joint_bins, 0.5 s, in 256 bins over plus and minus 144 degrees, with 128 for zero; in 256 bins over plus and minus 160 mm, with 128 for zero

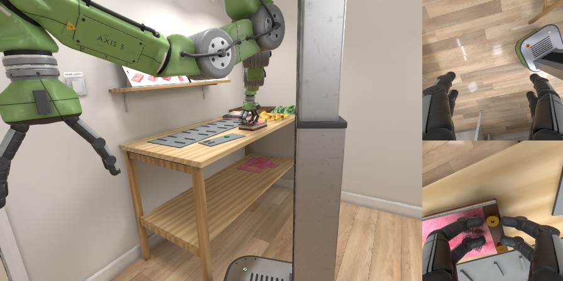R joints 78 7 42 40 36 -102 -98, 198 -682 41, 9 -7 -99, 63 77 0, 26, tips 19 -21 130, 18 21 131, -18 20 131, -18 -20 131. L joints 56 -30 88 52 124 142 124, 291 509 195, 0 0 -100, -56 -83 0, 126, tips 18 74 147, 18 -74 147, -18 -74 147, -18 74 147. Torso joints 793. Base. Camera -43 743 324, 32 -91 -25, -95 -31 -7

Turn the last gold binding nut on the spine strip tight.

128 131 124 129 133 120 80 53 128 128 128 128 128 128 128 128 128 128 128 128 128 128 128 128 128 128 128 255 128 128 128 128 128 128 128 128 128 128 128 128 128 128 128 128
